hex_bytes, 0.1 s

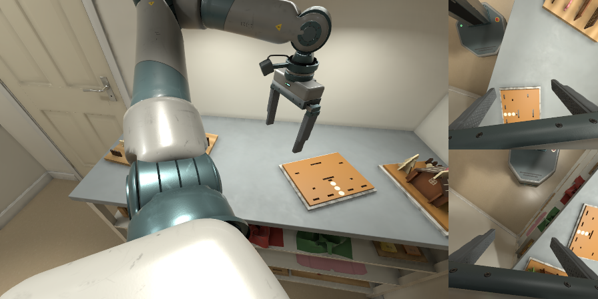R 519 304 88, 0 100 0, -36 0 93, 128. L 172 335 426, 0 100 0, -36 0 93, 128. Base. Head 69 43. Camera 604, 0 68 73, 100 0 0

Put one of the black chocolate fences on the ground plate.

80080080080080080000080080080080080080000080F7F2819800800
